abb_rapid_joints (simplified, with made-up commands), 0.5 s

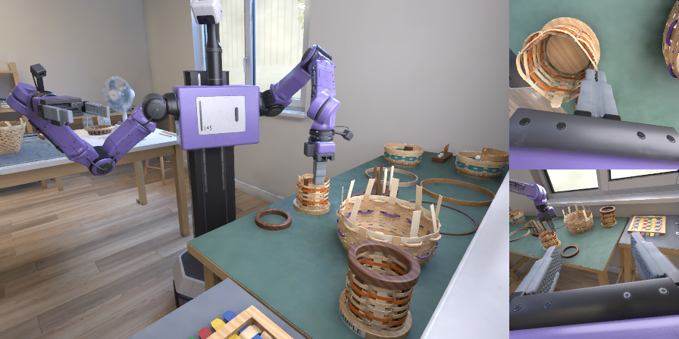R joints -6 45 -125 114 87 100 -69, 414 -424 319, 67 73 -13, 74 -67 0, 94. L joints 130 16 32 83 -19 -72 -53, 571 168 112, 1 0 -100, 96 -26 0, 2. Torso joints 621. Base. Camera 1213 -299 400, -88 36 -31, 38 93 0
T_ROB_R: MoveAbsJ [-6.2,44.8,-124.8,114.0,87.2,99.5,-69.0], v10, fine, tool0;
T_ROB_R: g_MoveTo 94.0;
T_ROB_L: MoveAbsJ [130.4,16.4,31.6,83.3,-19.4,-72.2,-53.1], v10, fine, tool0;
T_ROB_L: g_MoveTo 1.8;
Set_torso [620.8];
Set_base [0.0,0.0,0.0];

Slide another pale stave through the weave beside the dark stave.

T_ROB_L: MoveAbsJ [130.4,16.3,31.5,83.3,-19.5,-72.1,-53.1], v10, fine, tool0;
T_ROB_L: g_MoveTo 17.8;
